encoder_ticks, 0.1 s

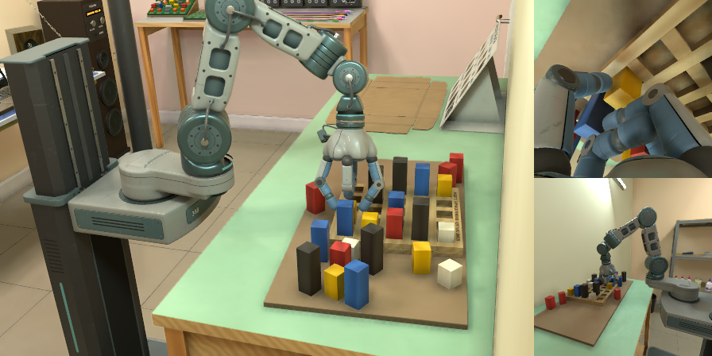R joints 8 -34 9 123 24 51 2, 525 20 927, 4 -26 -96, 99 12 1, 39, tips 0 -29 158, -16 0 128, 0 29 158, 22 0 96. Torso joints 573. Base. Camera 803 -1115 1536, -34 84 -42, 94 35 -7
2136,1659,2149,3445,2316,2626,2068,39,0,-29,158,-16,0,128,0,29,158,22,0,96,573,0,0,2048

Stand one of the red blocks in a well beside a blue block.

2136,1660,2143,3439,2318,2640,2061,39,0,-29,158,-19,0,125,0,29,158,23,0,99,573,0,0,2048
